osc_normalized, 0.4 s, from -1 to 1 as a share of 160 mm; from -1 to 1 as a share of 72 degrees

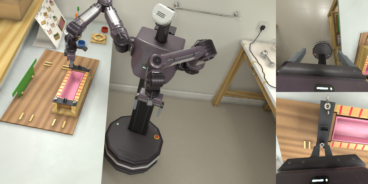R 140 -532 126, 0 0 -100, 93 37 1, 15. L 509 53 328, 0 0 -100, 0 -100 0, 110. Base. Camera 1394 86 1280, -72 -8 -69, -27 95 17

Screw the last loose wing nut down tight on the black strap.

[0.007, -0.002, 0.000, -0.001, 0.001, 0.052, 1.00, 0.001, 0.001, 0.000, 0.000, 0.000, 0.000, -1.00, 0.000, 0.000, 0.000]
